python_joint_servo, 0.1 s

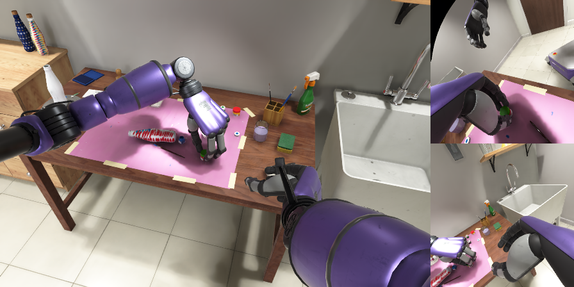R joints 125 -4 -146 93 162 16 55, 821 206 958, -7 81 -58, 98 -4 -17, 51, tips 26 43 217, 37 121 219, 7 121 220, -22 121 213, -48 125 191. L joints 56 41 -30 58 85 -90 -76, 843 545 769, 0 0 -100, -21 98 0, 27, tips 27 -54 217, 42 -107 219, 10 -108 218, -18 -75 98, -39 -73 89. Torso joints 410. Camera 378 -158 1614, 43 58 -69, 82 -57 3
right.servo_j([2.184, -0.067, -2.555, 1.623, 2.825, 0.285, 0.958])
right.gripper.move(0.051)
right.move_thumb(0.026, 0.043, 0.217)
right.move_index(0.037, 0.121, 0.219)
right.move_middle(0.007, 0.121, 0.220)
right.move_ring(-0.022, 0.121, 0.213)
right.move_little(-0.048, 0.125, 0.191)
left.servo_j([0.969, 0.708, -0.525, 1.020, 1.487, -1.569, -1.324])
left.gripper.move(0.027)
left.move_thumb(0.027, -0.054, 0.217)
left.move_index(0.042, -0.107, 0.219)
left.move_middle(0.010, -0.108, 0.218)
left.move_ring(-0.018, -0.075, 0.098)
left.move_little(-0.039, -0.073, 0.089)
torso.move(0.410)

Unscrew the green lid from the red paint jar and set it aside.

right.servo_j([2.183, -0.068, -2.555, 1.621, 2.826, 0.284, 0.959])
right.move_ring(-0.022, 0.122, 0.213)
right.move_little(-0.048, 0.126, 0.191)
left.servo_j([0.966, 0.703, -0.529, 1.007, 1.483, -1.564, -1.332])
left.gripper.move(0.012)
left.move_thumb(0.029, -0.077, 0.211)
left.move_index(0.040, -0.094, 0.215)
left.move_middle(0.010, -0.099, 0.215)
left.move_ring(-0.017, -0.075, 0.098)
left.move_little(-0.038, -0.073, 0.089)
